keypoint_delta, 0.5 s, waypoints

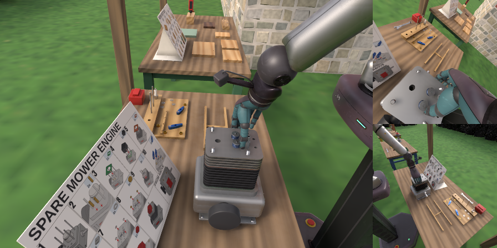R 152 410 513, -6 97 -23, -1 23 97, 72, tips 15 7 126, 21 95 126, 4 94 126, -13 92 121, -28 92 108. Base. Camera 628, 1 59 81, 100 -3 0

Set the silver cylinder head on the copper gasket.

R500500500501497483500504518t500485499i500505499m500506500r500508501l500507497 B500500500
